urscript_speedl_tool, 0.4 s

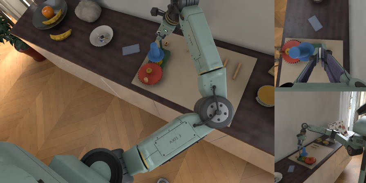R -38 661 514, -39 90 20, 45 0 89, 5. Base. Camera 816, -20 92 35, 98 21 0

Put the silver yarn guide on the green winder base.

speedl(in_tool([-0.012, -0.001, 0.021, 0.00, 0.00, 0.00]), a=5)
rq_move(254)
set_base([0.000, 0.000, 0.000])
